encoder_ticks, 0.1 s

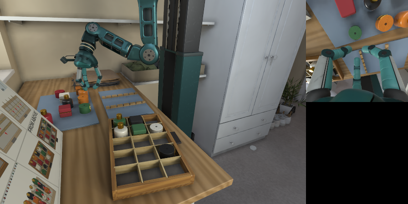R joints 28 -12 128 38 -98 121, 324 -53 896, 0 1 -100, -74 -67 -1, 31, tips 0 -24 152, 21 12 152, -21 12 153. Torso joints 749. Base. Camera 382 768 1179, -39 -82 -42, -91 42 3
2369,1917,3501,2482,930,3430,31,0,-24,152,21,12,152,-21,12,153,749,0,0,2048

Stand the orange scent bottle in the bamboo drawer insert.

2474,1973,3433,2493,907,3375,31,0,-23,153,21,12,153,-21,12,153,749,0,0,2048
